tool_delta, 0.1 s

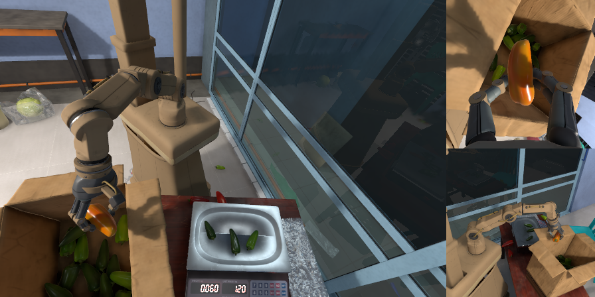R -207 460 183, -5 93 -35, -60 -31 -74, 31, tips 0 -23 122, 10 22 123, -10 22 123. Camera 825, 10 73 67, 99 -14 0

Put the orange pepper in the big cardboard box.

R481518509496499516485t500509497i500493498m500493498
